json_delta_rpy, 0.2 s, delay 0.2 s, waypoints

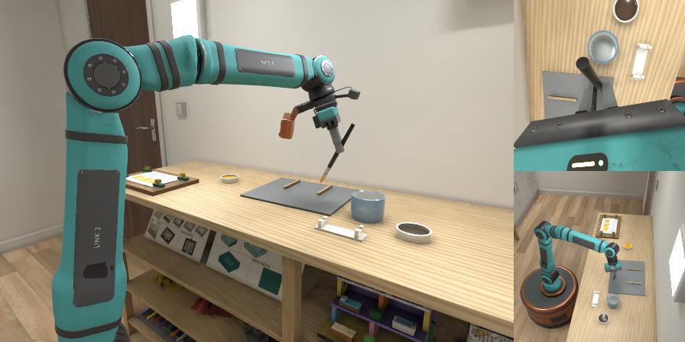R 736 -89 1041, 19 -28 -94, -83 -55 0, 11. Base. Camera 36 -621 1180, 58 78 -23, 80 -60 -2

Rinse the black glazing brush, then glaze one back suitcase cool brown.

{"arm": {"position": {"x": 57.1, "y": -119.1, "z": -5.3}, "rotation": {"roll": 0.2, "pitch": -0.2, "yaw": 0.0}, "grip": 0.00}, "base": {"forward": 0.0, "left": -0.1, "turn_left": 0.0}}
